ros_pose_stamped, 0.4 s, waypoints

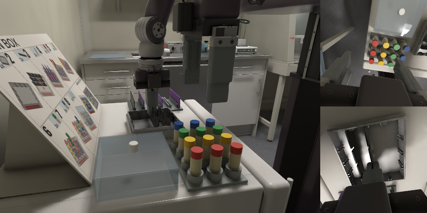R 487 28 52, 0 0 -100, 100 6 0, 1. L 449 300 196, 0 0 -100, 0 -100 0, 94. Base. Camera 577 602 276, -18 -92 -34, -98 20 0
right_pose: {position: {x: 0.4870, y: 0.0280, z: 0.0521}, orientation: {x: -0.685, y: -0.729, z: -0.001, w: 0.002}}
right_gripper: {position: 0.0014}
left_pose: {position: {x: 0.4493, y: 0.2996, z: 0.1958}, orientation: {x: 1.000, y: 0.000, z: -0.002, w: 0.002}}
left_gripper: {position: 0.0940}
base: {forward: 0.0000, left: 0.0000, turn_left: 0.000}

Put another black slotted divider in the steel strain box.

right_pose: {position: {x: 0.4877, y: 0.0283, z: 0.0434}, orientation: {x: -0.685, y: -0.729, z: -0.002, w: 0.001}}
right_gripper: {position: 0.0004}
left_pose: {position: {x: 0.4493, y: 0.2995, z: 0.1958}, orientation: {x: 1.000, y: 0.000, z: -0.002, w: 0.002}}
base: {forward: -0.0001, left: 0.0001, turn_left: 0.000}
